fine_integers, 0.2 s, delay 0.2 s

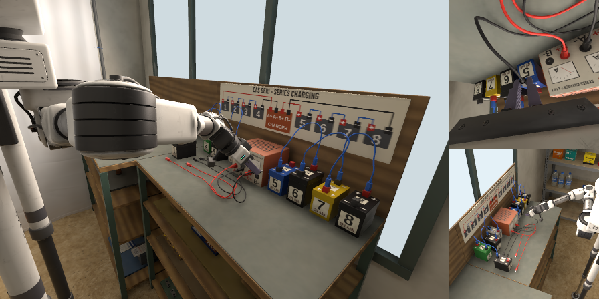R 725 -192 110, 67 -22 -71, 31 95 0, 13. Base. Camera 236 -636 410, 59 74 -33, 79 -61 4
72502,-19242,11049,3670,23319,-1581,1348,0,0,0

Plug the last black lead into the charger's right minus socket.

74556,-14480,5995,459,23584,-154,45,19,2,4
